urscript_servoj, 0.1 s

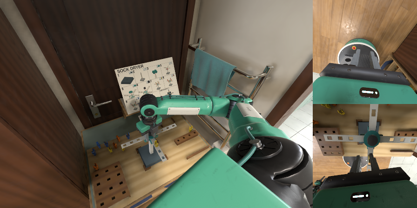R joints 45 57 -58 123 67 -96 58, 454 -272 1086, 0 1 -100, 0 -100 -1, 28. L joints -50 -4 27 99 -157 53 -123, 4 401 704, 0 0 -100, 100 3 0, 30. Torso joints 859. Base. Head -38 42. Camera 117 -53 1658, 59 -46 -66, -61 -79 0
servoj([0.7935, 0.9931, -1.0152, 2.1441, 1.1721, -1.6705, 1.0100]) # right
rq_move(189) # right
servoj([-0.8761, -0.0615, 0.4668, 1.7196, -2.7411, 0.9283, -2.1465]) # left
rq_move(186) # left
set_torso([0.859])
set_base([0.000, 0.000, 0.0000])
set_head([-0.6560, 0.7252])

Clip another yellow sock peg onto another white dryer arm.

servoj([0.8920, 0.8657, -1.0613, 1.9986, 1.1758, -1.7017, 0.6595]) # right
set_base([0.000, 0.000, -0.0003])
set_head([-0.6547, 0.7263])
